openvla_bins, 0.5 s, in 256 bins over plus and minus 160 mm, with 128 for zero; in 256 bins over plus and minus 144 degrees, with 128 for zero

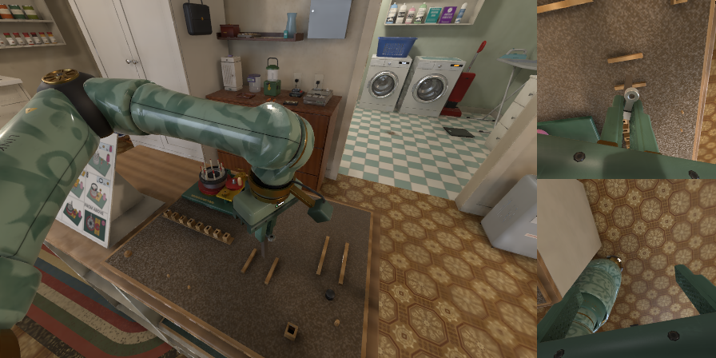R 447 174 162, -1 80 60, 91 25 -33, 110. L -9 104 395, -9 74 67, -74 40 -55, 9. Base. Camera 469, 0 -80 -60

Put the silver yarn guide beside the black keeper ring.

128 128 128 128 128 128 255 93 61 184 128 143 139 0 128 128 128
